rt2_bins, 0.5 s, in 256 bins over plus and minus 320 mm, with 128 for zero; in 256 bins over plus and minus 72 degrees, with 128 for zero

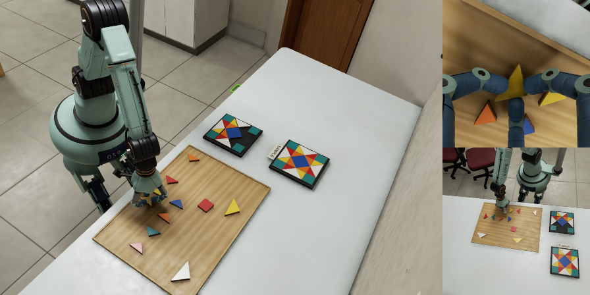R 366 -85 32, -1 -1 -100, -15 99 -1, 18, tips 0 -18 132, 14 8 132, -15 8 132. Base. Camera 987 -475 1036, -45 53 -72, 70 71 8

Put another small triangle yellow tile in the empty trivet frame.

0 127 168 133 128 128 109 249 128 128 128 128 128 128 128 128 128 128 128 128
